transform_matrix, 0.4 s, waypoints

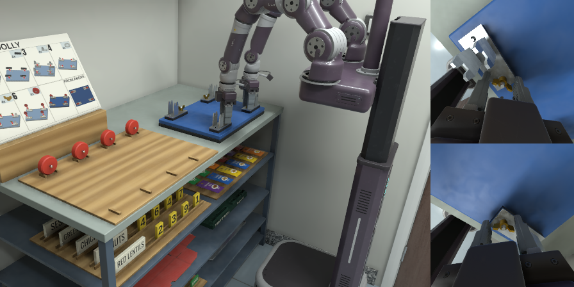R 440 -112 64, 1 0 -100, 74 -67 0, 43. L 442 97 64, 0 0 -100, 74 -67 0, 43. Base. Camera -250 1433 634, 44 -80 -42, -86 -50 5
right matrix: 0.674 0.738 0.007 0.440 0.738 -0.674 0.004 -0.112 0.008 0.003 -1.000 0.064; gripper: 0.043
left matrix: 0.673 0.740 0.002 0.442 0.740 -0.673 0.004 0.097 0.005 -0.001 -1.000 0.064; gripper: 0.043
base: 0.000 0.000 0.000

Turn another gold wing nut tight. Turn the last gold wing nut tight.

right matrix: 0.212 0.977 0.010 0.440 0.977 -0.212 0.001 -0.113 0.003 0.010 -1.000 0.064; gripper: 0.012
left matrix: 0.208 0.978 0.004 0.442 0.978 -0.208 0.003 0.097 0.004 0.003 -1.000 0.063; gripper: 0.012
